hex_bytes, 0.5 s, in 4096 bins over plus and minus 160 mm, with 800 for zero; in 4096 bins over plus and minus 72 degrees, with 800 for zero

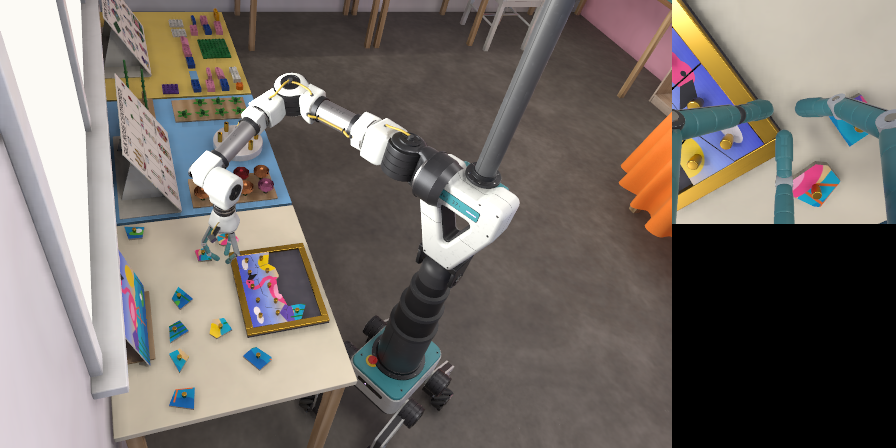R -138 1270 1026, 0 100 0, -70 0 71, 22, tips 0 -17 199, 15 9 200, -15 9 199. Base. Camera 1328, 11 72 69, 99 -16 0

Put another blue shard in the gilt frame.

8B5A938EF80B7FD8ADE0A800800800800800800800800800800800800
